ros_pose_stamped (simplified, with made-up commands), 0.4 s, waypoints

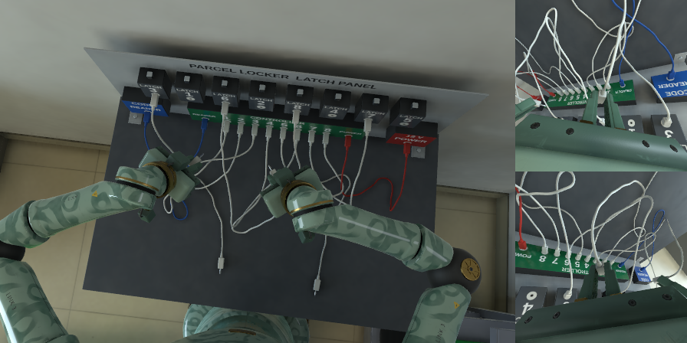R 486 -33 238, 42 32 -85, -62 79 -1, 13. L 493 153 239, 44 -29 -85, 56 83 1, 13. Base. Camera 293 -19 1203, 20 3 -98, 13 -99 0
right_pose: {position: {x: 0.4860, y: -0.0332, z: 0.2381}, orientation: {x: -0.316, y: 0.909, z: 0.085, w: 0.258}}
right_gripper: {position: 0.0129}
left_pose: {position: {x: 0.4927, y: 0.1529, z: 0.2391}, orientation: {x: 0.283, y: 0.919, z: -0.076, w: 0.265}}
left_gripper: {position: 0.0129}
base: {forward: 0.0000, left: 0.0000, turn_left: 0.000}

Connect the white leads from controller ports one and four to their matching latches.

right_pose: {position: {x: 0.5470, y: -0.1162, z: 0.2481}, orientation: {x: -0.055, y: 0.960, z: 0.013, w: 0.275}}
right_gripper: {position: 0.0000}
left_pose: {position: {x: 0.5510, y: 0.1704, z: 0.2491}, orientation: {x: 0.045, y: 0.959, z: -0.006, w: 0.279}}
left_gripper: {position: 0.0000}
base: {forward: 0.0004, left: 0.0002, turn_left: 0.000}
